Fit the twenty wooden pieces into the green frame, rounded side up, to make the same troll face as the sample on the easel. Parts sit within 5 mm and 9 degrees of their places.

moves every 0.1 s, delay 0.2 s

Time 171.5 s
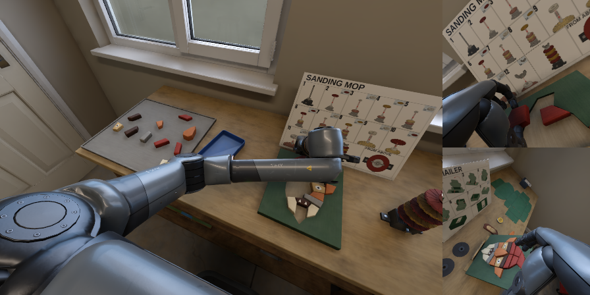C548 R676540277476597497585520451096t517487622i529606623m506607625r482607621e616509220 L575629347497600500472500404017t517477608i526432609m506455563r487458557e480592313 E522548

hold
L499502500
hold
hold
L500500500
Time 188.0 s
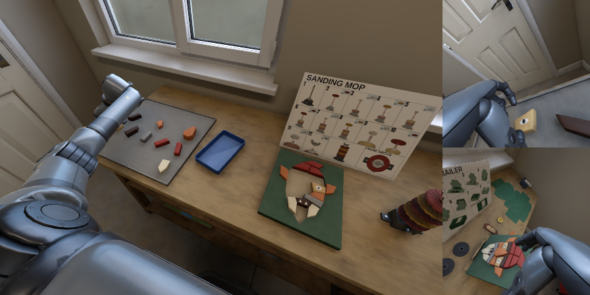C548 R676540277476597497585520451096t517487622i529606623m506607625r482607621e616509221 L378631404499600498600501492028t517484608i527423609m506456575r487460566e411582312 E522548

hold
L501508500t500497500i500503500
L501515500500499500500t500495500i499505500
L500517500
L500514501t500496500i499505500
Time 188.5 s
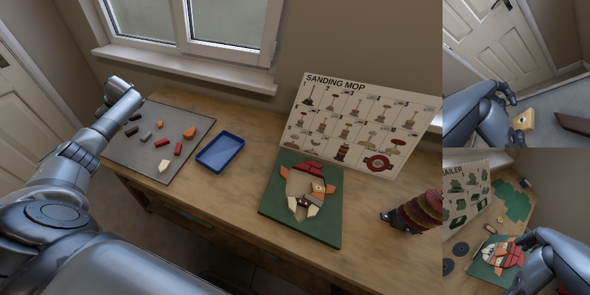C548 R676540277476597497585520451096t517487622i529606623m506607625r482607621e616509221 L379634404499600498600501493024t517482608i527425609m506456575r487460566e412583313 E522548

L500509500i499505500
hold
Lt500498500i499505500
Lt500498500i499505500
Lt500497500i500502500
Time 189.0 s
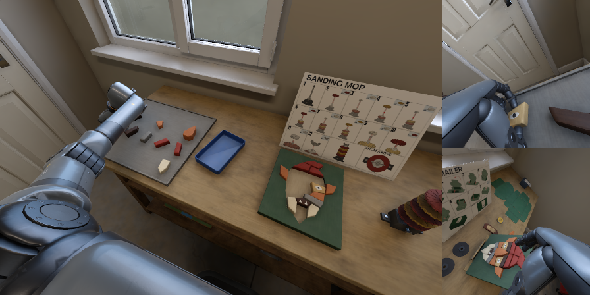C548 R676540277476597497585520451096t517487622i529606623m506607625r482607621e616509221 L379638405499600498600501493017t517477608i526432609m506456575r487460566e414584313 E522548

L500500500t500500499i500501499
Lt501497498i500503498m500500497r500499498
Lt501496499i500504498r500500497
Lt501496499m500500497
Lt500496499i499506498m500500497r500500497
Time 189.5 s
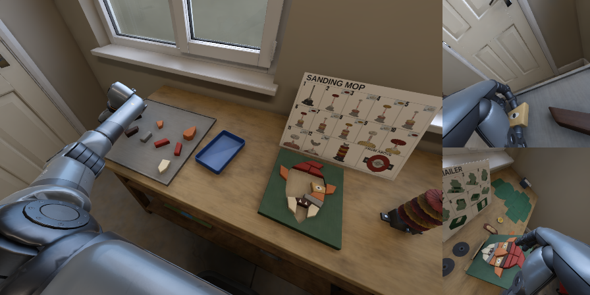C548 R676540277476597497585520451096t517487622i529606623m506607625r482607621e616509221 L379638405499600498600501493015t517476607i526434608m506456573r487459565e414584313 E522548

Lm500500497r500500497
Lm500500497
Lm500500497r500500497
hold
Lm500500497r500499497
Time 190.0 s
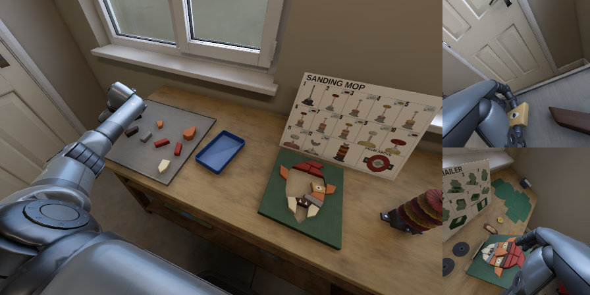C548 R676540277476597497585520451096t517487622i529606623m506607625r482607621e616509221 L379638405499600498600501493014t517475608i526434609m506456568r487460561e414584313 E522548

hold
Lm500500497r500499498
hold
L500498500
L500494500t501497499m500499499r500499499
L501483500
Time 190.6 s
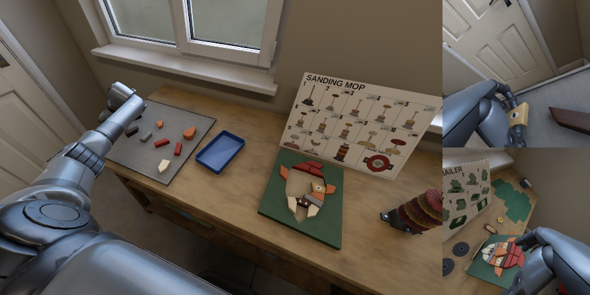C548 R676540277476597497585520451096t517487622i529606623m506607625r482607621e616509221 L379638405499600498600501493014t517475608i526434609m506456564r487458557e414584313 E522548

L503474498500501500500
L513469495501505500500
L525470491500509500500
L539478486500513500500i499505499
L551487482500516500500
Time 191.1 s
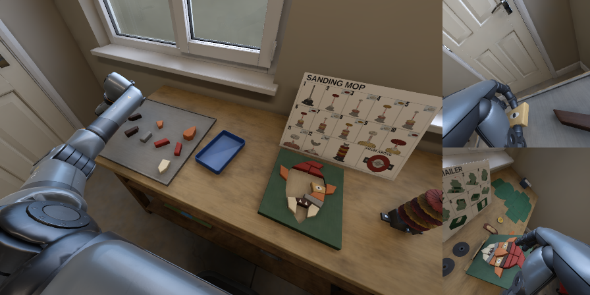C548 R676540277476597497585520451096t517487622i529606623m506607625r482607621e616509221 L385625403498600499599502486014t517475608i526434609m506455563r486458556e408583309 E522548

L557494480499518500500
L558498481499519499500e493510484
L559500481499518499500e496509488
L560501481499518500500e500509492
L561501482499518500500e504509496
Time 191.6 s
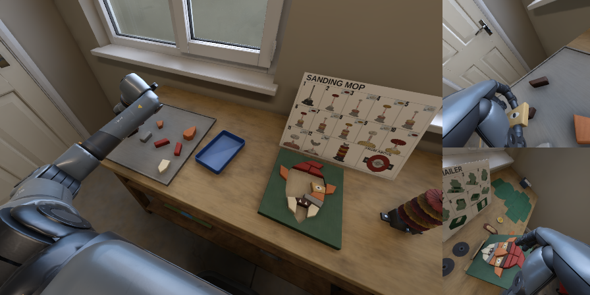C548 R676539277475597497585520451096t517487622i529606623m506607625r482607621e616509221 L414621393498600500589501455014t517475608i526434609m506455563r486458556e402589299 E522548

L561501483499518499500e506508499
L561501483500518499500e508508501
L561501482500517499500e511508504
L560500482499516499500e513508507
L560500482499516500500e516507510
